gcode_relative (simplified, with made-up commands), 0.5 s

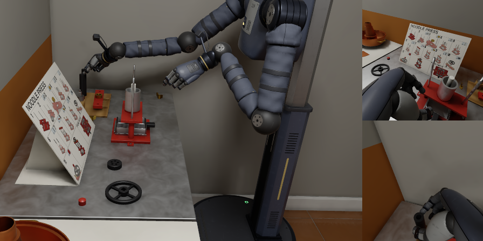R 753 -349 131, 68 5 -73, 7 -100 0, 14, tips 15 27 124, 15 68 125, 6 43 74, -10 40 66, -21 39 60. L 393 34 238, 48 -46 -75, -70 -71 -1, 18, tips 15 -24 124, 15 -70 125, 6 -43 74, -10 -40 66, -22 -39 59. Base. Camera 525 1421 738, -12 -90 -42, -99 9 9

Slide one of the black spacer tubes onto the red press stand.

T1 G91 G1 X0.0 Y0.0 Z0.0 A0.0 B0.0 C0.0 S0.0
T1 M100 (thumb) 0.2 6.8 -0.8
T1 M100 (index) 0.6 -6.4 -0.7
T2 G91 G1 X0.0 Y0.0 Z0.0 A0.0 B0.0 C0.0 S18.1
